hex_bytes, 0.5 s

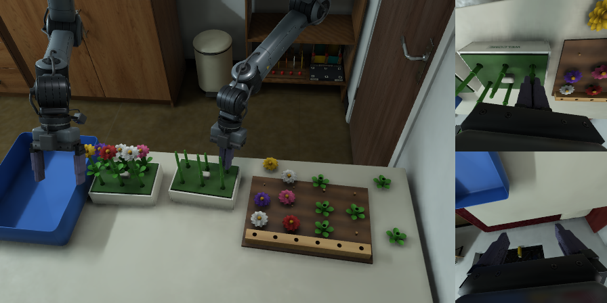R -446 746 574, -7 82 -57, 99 0 -12, 94. L -51 917 739, -14 94 -32, 92 0 -40, 7. Base. Camera 1787, -4 76 65, 100 5 0

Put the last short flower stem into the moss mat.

8008008008008008000007FE7FE80E800800800BA9800800800
